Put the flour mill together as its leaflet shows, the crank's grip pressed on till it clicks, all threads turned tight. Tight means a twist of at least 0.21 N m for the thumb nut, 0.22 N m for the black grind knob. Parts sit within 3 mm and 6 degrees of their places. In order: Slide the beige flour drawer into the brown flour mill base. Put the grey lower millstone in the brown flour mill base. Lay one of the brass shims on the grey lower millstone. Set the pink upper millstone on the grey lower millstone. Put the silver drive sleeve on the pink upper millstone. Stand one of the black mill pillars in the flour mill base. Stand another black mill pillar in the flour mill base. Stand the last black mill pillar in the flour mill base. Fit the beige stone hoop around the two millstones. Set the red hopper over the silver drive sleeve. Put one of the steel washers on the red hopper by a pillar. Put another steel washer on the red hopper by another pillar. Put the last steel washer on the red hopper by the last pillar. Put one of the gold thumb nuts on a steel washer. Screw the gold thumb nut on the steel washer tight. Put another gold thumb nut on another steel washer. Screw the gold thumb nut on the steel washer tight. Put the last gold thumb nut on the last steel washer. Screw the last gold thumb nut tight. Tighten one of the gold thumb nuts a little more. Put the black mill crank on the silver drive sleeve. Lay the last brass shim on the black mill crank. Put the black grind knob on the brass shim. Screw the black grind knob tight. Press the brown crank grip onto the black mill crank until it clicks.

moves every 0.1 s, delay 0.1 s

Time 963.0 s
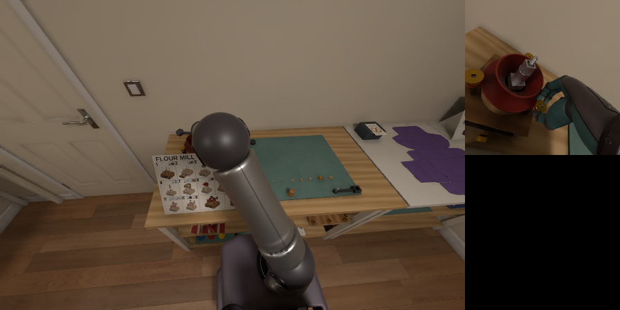C550 R463650393500600500505500600019t515531624i524565625m506564625r490540561l479540555e492547298

Rt504529488i497486495r500501497l500501498
R501499499500501500500t504530488m499487494l500501498
R501499499500506500500t504530487m499486494
R501499499500512500500t504531487i497485495r499501499l500501499
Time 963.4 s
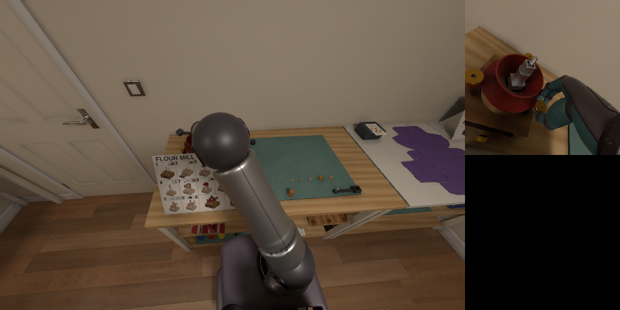C550 R463650393500600500506500600019t514531624i524564625m506564625r490541557l478541552e492547298

R501499499500517500500t505532486
R502499499500520500500
R502499499500521500500m500485493r500502499
R502499499500521500500
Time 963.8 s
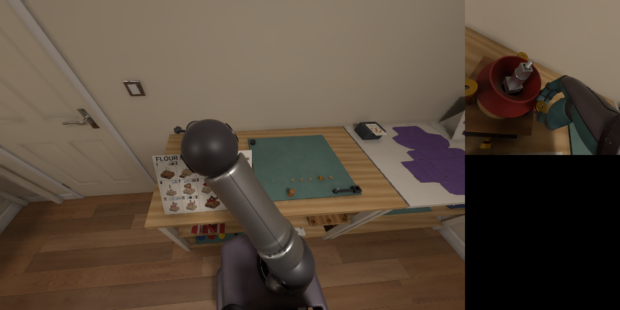C550 R463650393500600500523500597018t511531624i524564625m505565625r490541556l478542551e487549297

R502499499500520499500
R502499499500520499500t511531487i498484494m500484493
R502499499500520500500
R502499499500520500500
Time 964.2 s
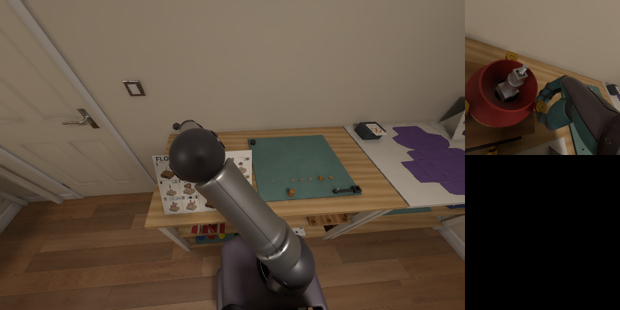C550 R463650393500600500545500590018t510531624i524564625m507565625r490543556l478542551e481553295

R502499499500516500500
R502499499500512500500t513532486
R501499499500509500500
R500499499500508500500
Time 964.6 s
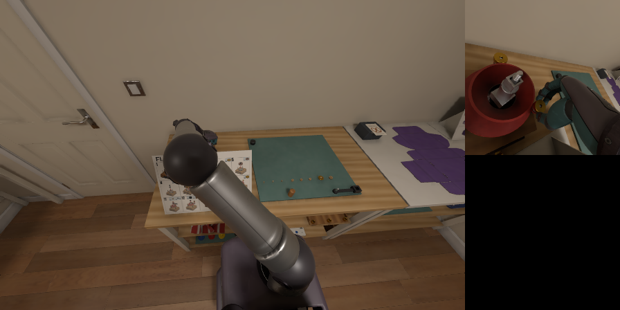C550 R463650393500600500559500581017t510531624i525563625m507563624r490543556l478542551e477556296

R500499499500507500500
R500499500500507500500t514532486i496484494m499487494
R500499500500511500500
R500499500500514500500t516532486
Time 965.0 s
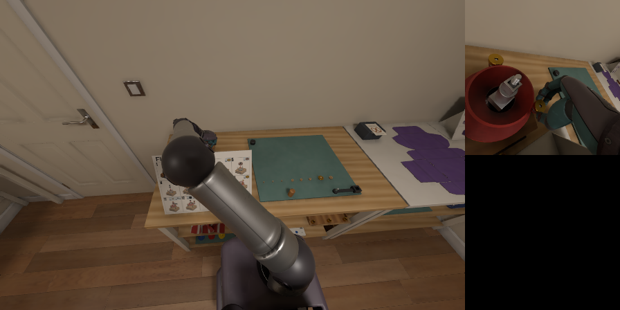C550 R463650393501600500565500576017t510532623i525564625m506563624r490543556l478542551e476558296

R500499500500514500500
R501499500500512501500
R501499500501509501500
R501499500501508501500t517532485i496483493
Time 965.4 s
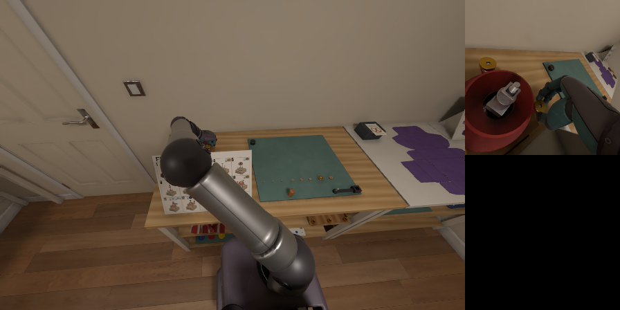C550 R463650393500600500575500566017t510531624i525564625m506563624r490543556l478542551e474561298

R501499500500507500500
R500499500500507500500
R501499500500507500500
R501499500500508500500t518532485i496482493
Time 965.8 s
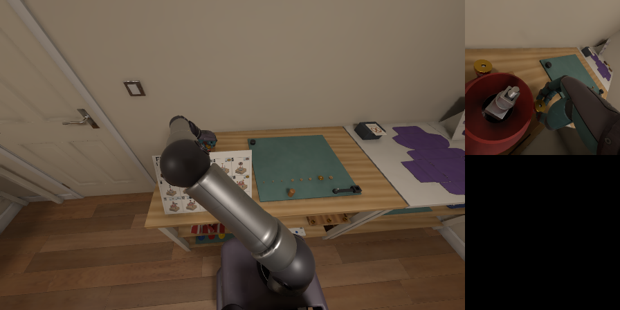C550 R463650393500600500580500560017t511532623i524565625m506563624r490543556l478542551e473563299

R501499500500508500500
R501499500500508500500
R501499499500498500500
hold
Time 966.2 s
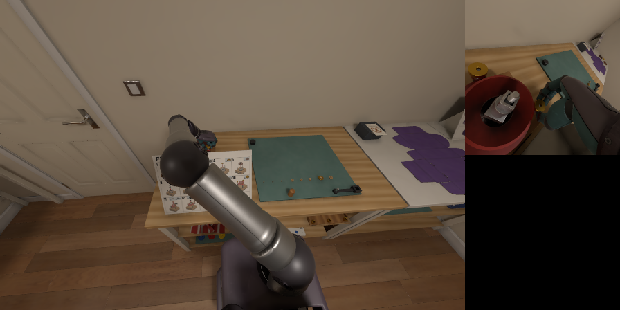C550 R463650393501600500584499554017t512532624i524565625m506562624r490543556l478542551e472564300

Rt518532485i497481493
hold
hold
Rt509517494i498490497m500495498
Rt499500500i499500500m500501500
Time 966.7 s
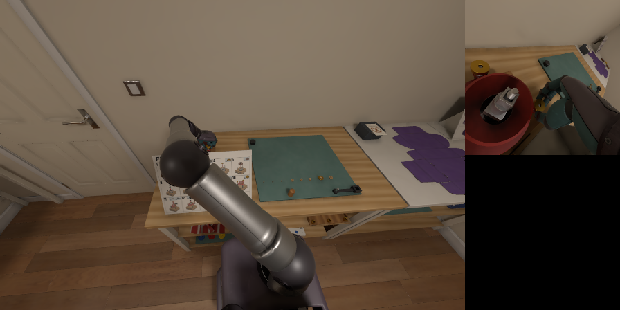C550 R463650393501600500582499558017t514531624i525566625m506561624r490543556l478542551e472563299

Rt500498500i499502500m500503500
Rt500496500i499504500m500504500
Rt502493500i500506500m500507500r500499502l500499501
Rt503493500i500506500m500507501r500497503l500500503
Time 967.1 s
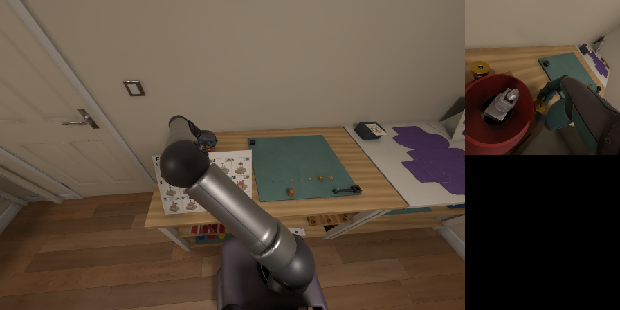C550 R463650393501600500582499558023t512528624i524568625m506564624r490543556l478542551e472563299

Rt502496500i500502500m500504501r500498506l500499503
Ri500498500r500499504l501498506
R502492499r500500503
R503480499r500500502l500500503
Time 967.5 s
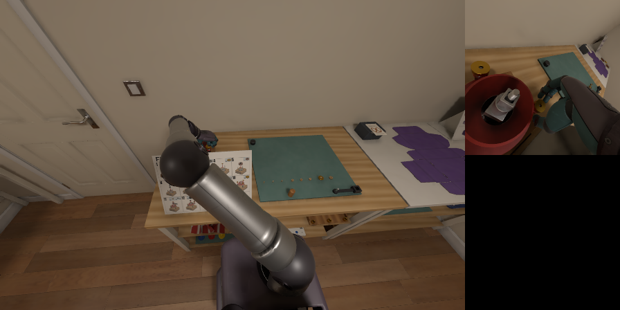C550 R463650393501600500582499557033t515522624i524571625m506570625r490541561l478540556e472563299

R514473500500503500500t500494500i500506500m500507500r500500502l500500502
R531475501500508500500i500507500r500500502
R549485502500514501500r500500502
R563496503500518501500r500500502l501500501
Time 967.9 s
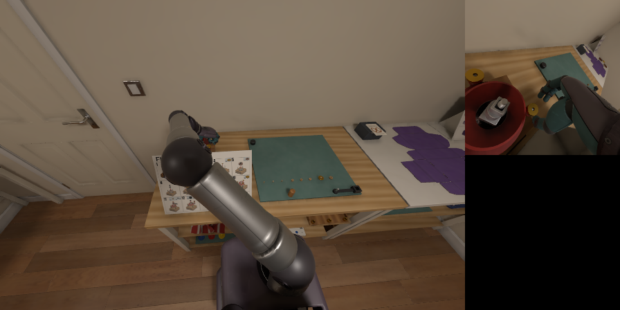C550 R466643393501600500583499555041t514519624i524575625m506575625r490540563l478539559e475560298

R570504503500520500500r500500502
R573508502500521500500
R573510502500521500500
R574510501500521500500
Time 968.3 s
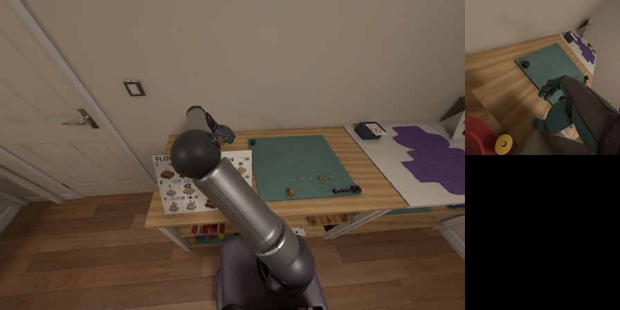C550 R487643395500600500593500536046t514517624i524577625m506577625r490540566l479539560e479558301

R574510499500521500500
R574510496500522500500
R574510493500522500500
R573510491500522500500
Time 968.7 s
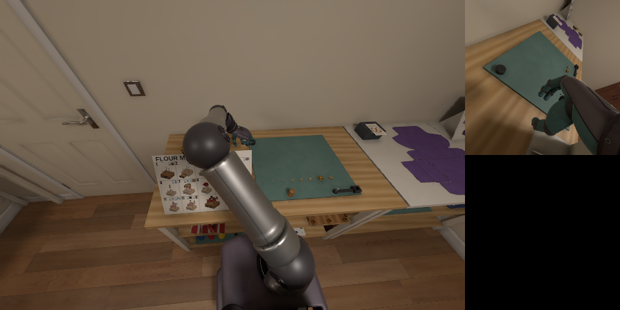C550 R513647395500600500599500510046t514517624i524577625m506577625r490540566l479539560e485559309

R573511488500522500500
R572511485500522500500
R572511482500522500500
R571510480500522500500
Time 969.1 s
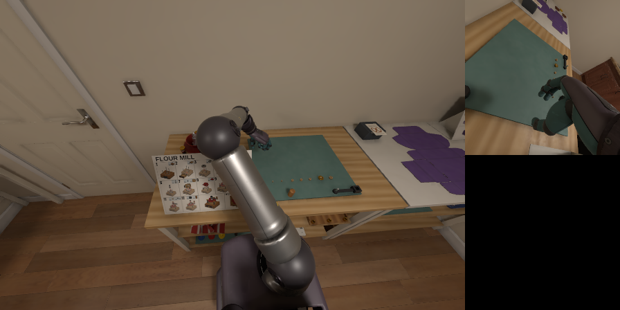C549 R540652391500600500599500488046t514517624i524577625m506577625r490540566l479539560e495561314

R570510478500521500500
R570510476500521499500
R570511474500522499500
R569511474500522500500
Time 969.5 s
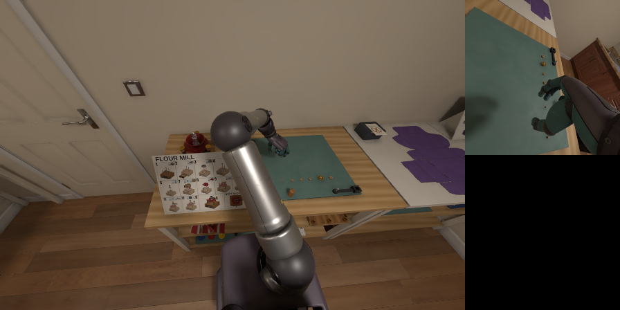C549 R563655385500600500593500464046t514517624i524577625m506577625r490540566l479539560e502563321

R569511473500522500500
R569511474500522500500
R569511474500522500500
R569511474500521500500
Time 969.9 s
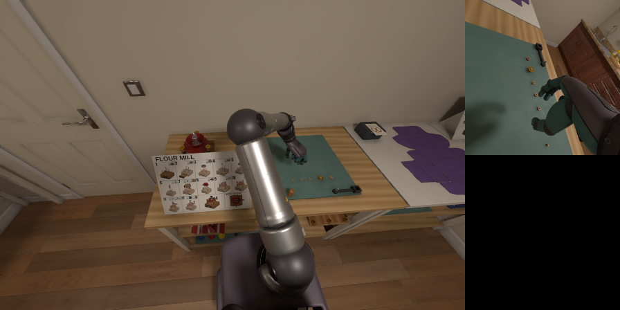C549 R585659377500600500582500442046t514517624i524577625m506577625r490540566l479539560e512566329

R569510474501521500500
R569510473500521500500
R569510474500522500500
R569511474500522500500
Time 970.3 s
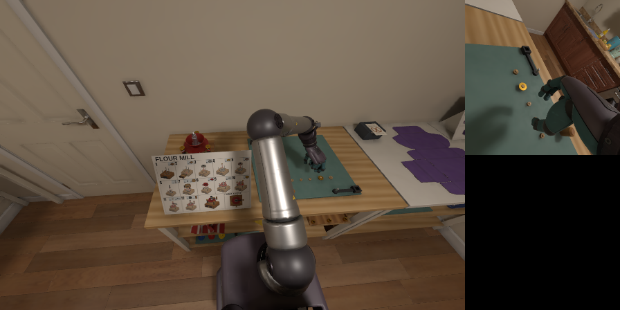C549 R607662369499600500565500424046t514517624i524577625m506577625r490540566l479539560e526572336

R568511474500522500500
R568511473501521500500
R568511473501521500500
R568511473500521500500
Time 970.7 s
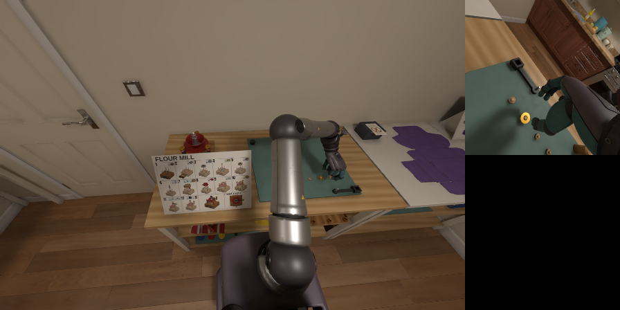C549 R629666361499600500545500411046t514517624i524577625m506577625r490540566l479539560e545580341

R567511474500521500500
R565510475500521499500
R557509478500518499500
R545507481500515500500
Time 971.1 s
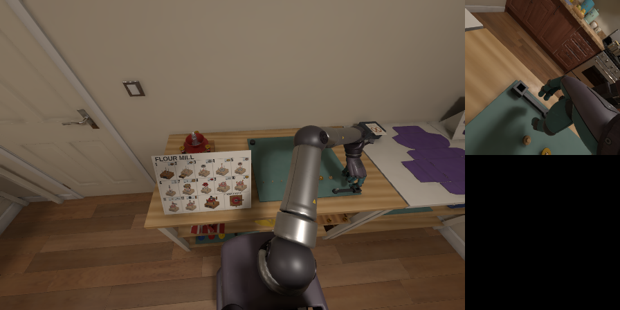C549 R651670353499600500522500403046t514517624i524577625m506577625r490540566l479539560e568591340

R529505487501510500500
R515502492
hold
hold
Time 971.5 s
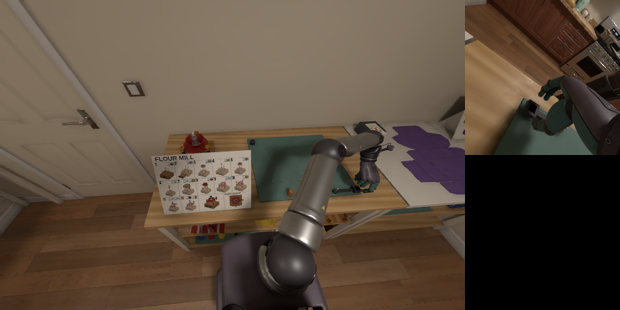C549 R663672348499600500509500400046t514517624i524577625m506577625r490540566l479539560e582599335

hold
hold
hold
R499499500
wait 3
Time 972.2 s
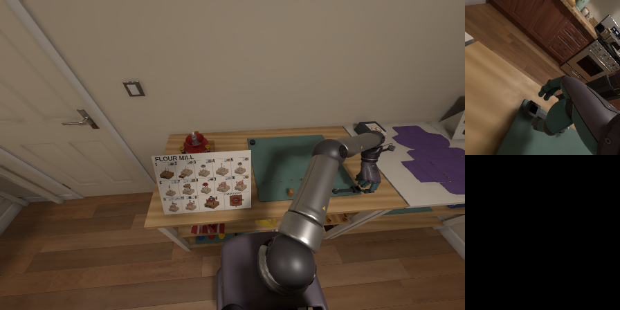C549 R663672348500600501508501400046t514517624i524577625m506577625r490540566l479539560e582599335

R498507498
R497514497499500499500
R497520497
R498520498
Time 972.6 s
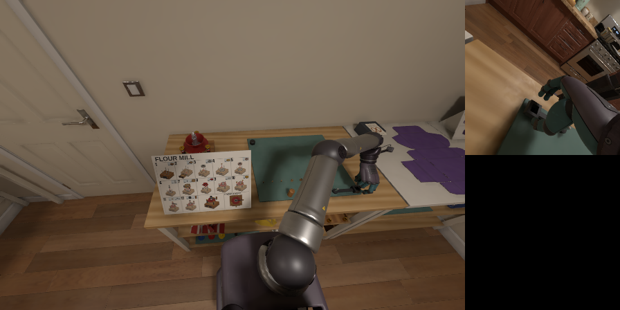C549 R663675348500600500508500400046t514517624i524577625m506577625r490540566l479539560e582600336

R499519498
R499517498
R499511499
hold
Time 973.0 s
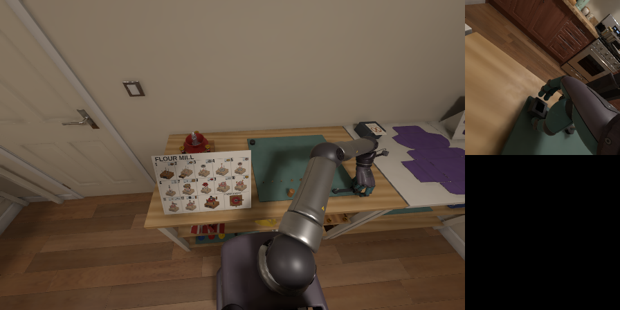C549 R663682348500600500508500400046t514517624i524577625m506577625r490540566l479539560e583604336

hold
Rt501505500i500495500m500495500
hold
hold
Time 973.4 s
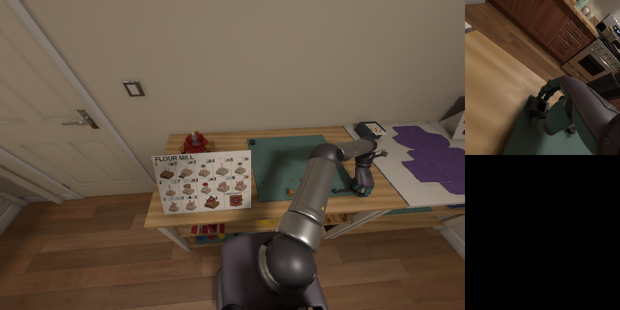C549 R663682348500600500508500400042t515518624i524575625m506575625r490540566l479539560e583604336

Rt500503500i500496500m500495500
Rt500503500i500496500
Ri500496500m500495500
Rt500503500i500496500m500498500
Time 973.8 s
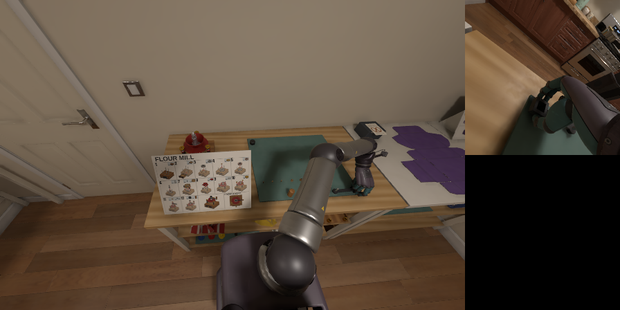C549 R663682348500600500508500400033t515522624i524570625m506570625r490540566l479539560e583604336

Rt500498500i500496500m500501500
Rt500504499i499498499m500498499
Rt501516496i499494498m500492497r500500498l500500498
Rt502527493i498490497m499487496r500500497
Rt503528492i498488497m499487496l501500497
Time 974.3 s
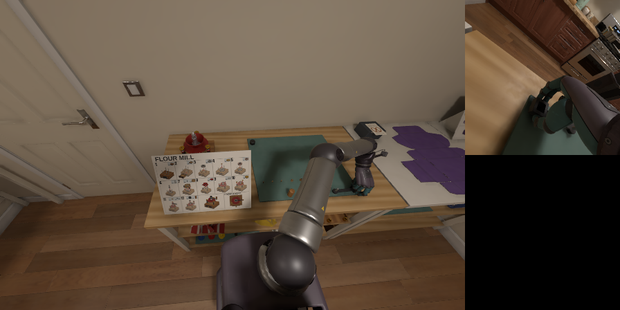C549 R663682348500600500508500400030t515523624i524568625m506568625r490540566l479539559e583604336

Ri498487497m499487495r500500497
Ri499486496m500486495r500500497l501500498
Rl500500498
Rr500500497l500500498
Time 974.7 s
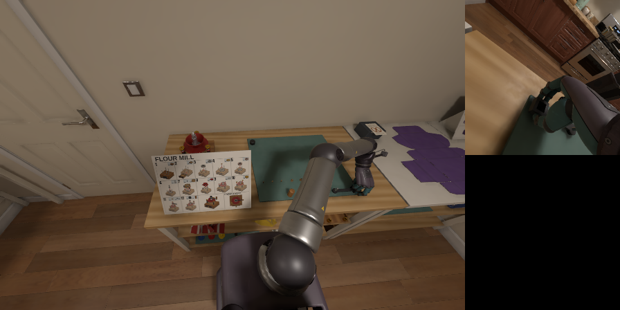C549 R663682348500600500508500400028t515524624i523568625m506568625r490540562l479539556e583604336

hold
Rt502527491r500501497l500501498
hold
R499497499
R499494499r499501498l500501498
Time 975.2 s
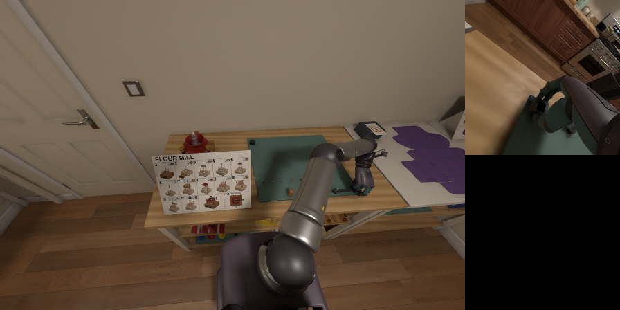C549 R663682348500600500508500400028t515524624i524567625m507568625r490541558l479540553e583604336

R499490499
R499488499
R499489499r500502499
hold
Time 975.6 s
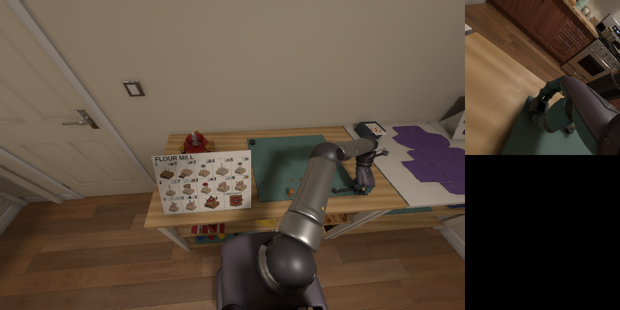C549 R663680348500600500508500400028t515524624i524567625m507568625r490542556l478541551e582603336

hold
hold
hold
R488495501500494500500
R476491505500488501500
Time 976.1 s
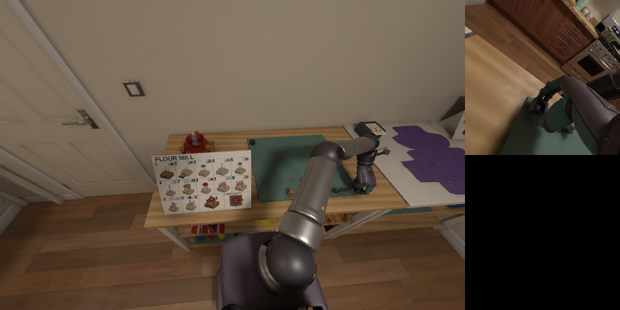C549 R663679348500600500508500400028t515524624i524567625m507568625r490543556l478541551e582602336

R462486509500482501500
R453484511500478500500
R448484511500475500500
R446485511499474500500
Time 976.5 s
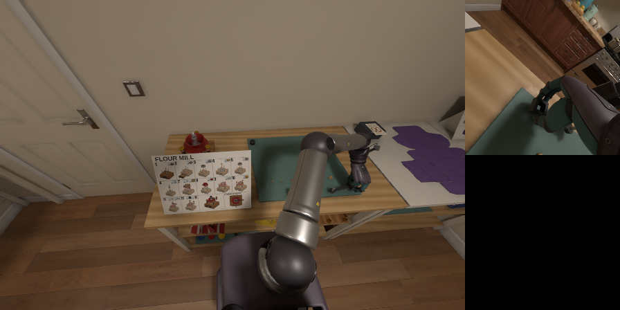C549 R653675350500600500524500403028t515524624i524567625m507568625r490543556l478541551e569593340

R446485512499474500500
R446485512499474500500
R447484512499474501500
R447484512499474501500
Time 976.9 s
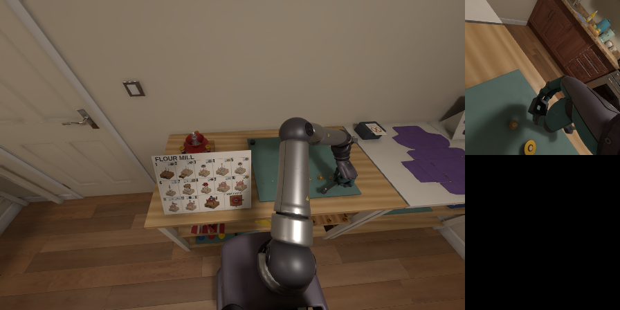C549 R636671354500600499552499414028t515524624i524567625m507568625r490543556l478541551e548580341

R447484512499475501500
R447485513500475500500
R447485512500475500500
R447485512500474501500
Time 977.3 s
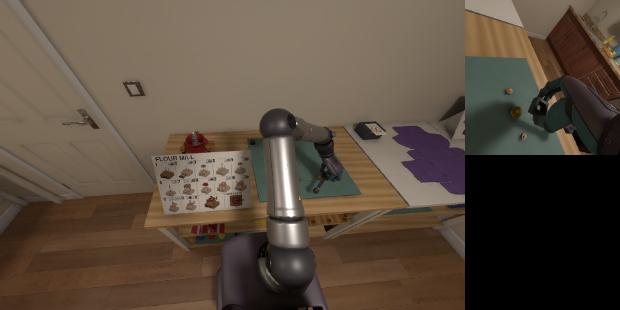C549 R619666359500600499574499433028t515524624i524567625m507568625r490543556l478541551e531570336

R447485512499474501500
R447485512499474501500
R447485513499474500500
R447485513500474500500
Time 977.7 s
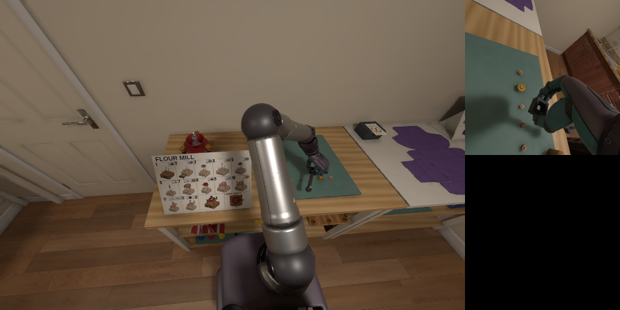C549 R602661363500600498590499457028t515524624i524567625m507568625r490543556l478541551e518561327

R447485512500474501500
R448485512500475501500
R448485512499475501500
R448485513499474500500
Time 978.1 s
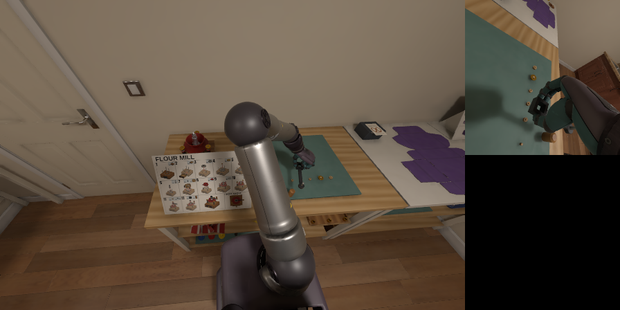C549 R585657367500600498599500485028t515524624i524567625m507568625r490543556l478541551e509554316

R448485512499474500500
R448485512500474500500
R448485512500474501500
R451485512500476501500
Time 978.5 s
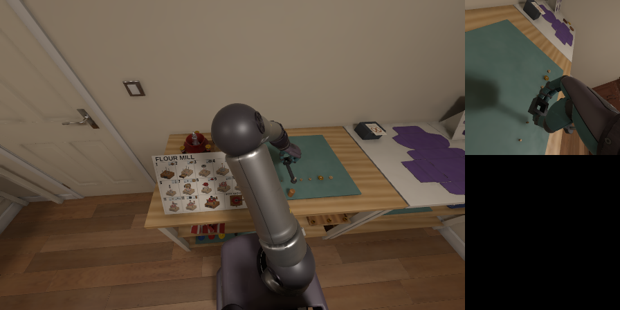C549 R568652372501600497599499514028t515524624i524567625m507568625r490543556l478541551e504548305

R464489508500482501500
hold
hold
hold
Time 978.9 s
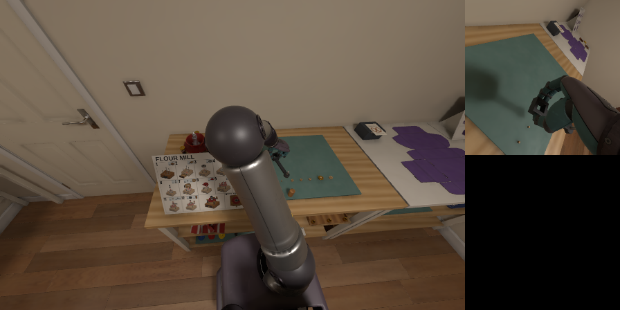C549 R555648375501600498593500536028t515524624i524567625m507568625r490543556l478541551e503544297

R501499499500500500500
hold
R493497502500496499500
R478494508500488499500
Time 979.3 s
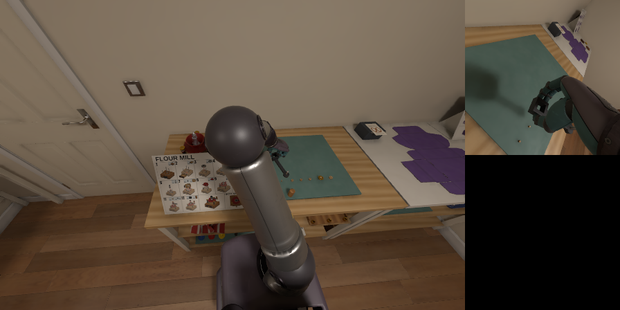C549 R554648375501600498593500537028t515524624i524567625m507568625r490543556l478541551e503544297

R462490513500481499500
R453487514499476500500
R449486514499475500500
R449485513499474500500
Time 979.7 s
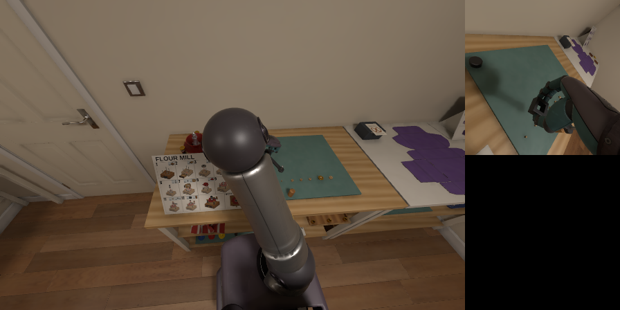C549 R543645379503600497584499554028t515524624i524567625m507568625r490543556l478541551e503543293

R448485513500474500500i498488497m499485494
R448485513500474500500
R448485512500474500500
R448485512500474500500
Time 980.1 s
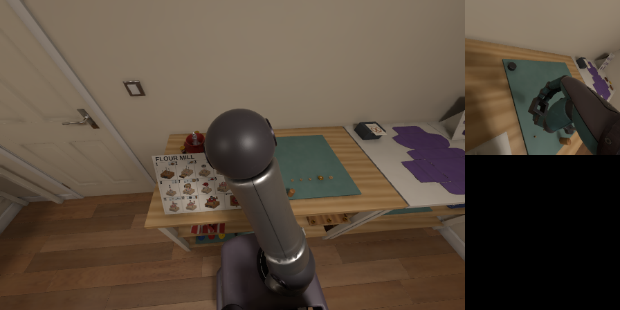C549 R525641383504600498565499576028t515525624i524568625m506568625r490543556l478541551e505540288

R448485512500474500500
R448485512500474500500
R448484513500474500500
R449484512500475500500
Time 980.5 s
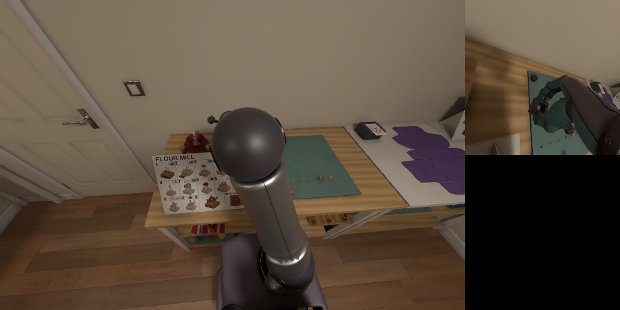C549 R508636388505600499540499592028t515525624i524568625m506568625r490543556l478541551e507539287

R449485512500474500500
R449485512500474500500
R448485513500474500500
R448485513500474500500
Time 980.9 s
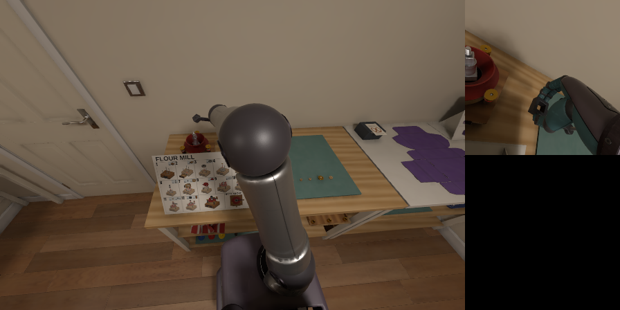C549 R491632392505600500512500599028t515525624i524568625m506568625r490543556l478541551e510538289

R448485513500474500500
R449484512500474500500
R449484512500475500500
R449484512500475500500
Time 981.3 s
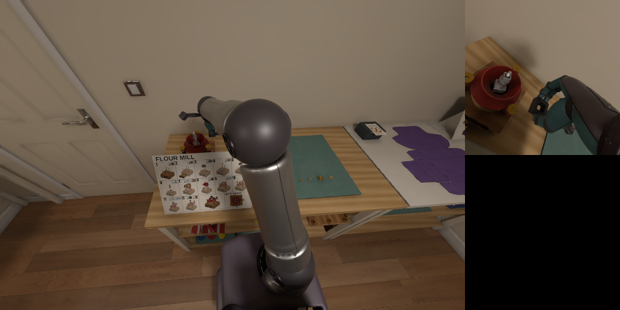C549 R472627397506600501479500598028t515525624i524568625m506568625r490543556l478541551e512540296

R450485512500475500500
R451487512500475500500
R459494510500479500500
R471505507500485500500
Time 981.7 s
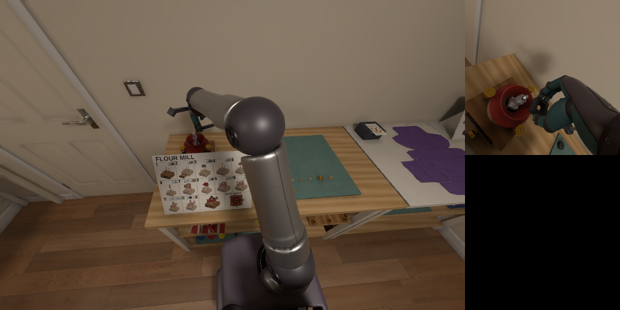C550 R451622401506600502455501590028t515525624i524568625m506568625r490543556l478541551e506542303

R483511503500491501500
hold
hold
hold
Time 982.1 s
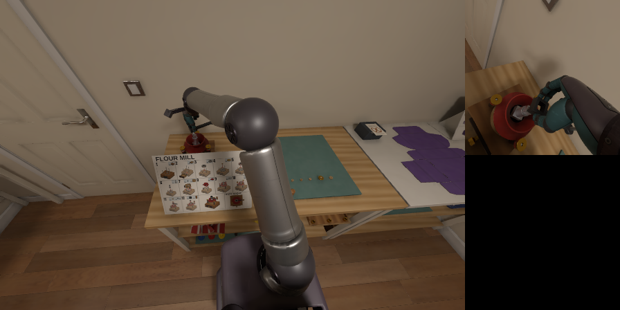C550 R445625402505600503446501584028t515525624i524568625m506568625r490543556l478541551e506546308

hold
Rt501526492
hold
hold
R503499499
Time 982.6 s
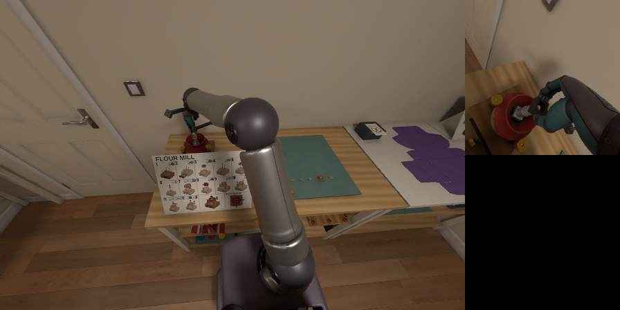C550 R445625402505600503446501584028t515524624i523568625m506568625r490543556l478541551e506546308

hold
R503499499
hold
hold
hold
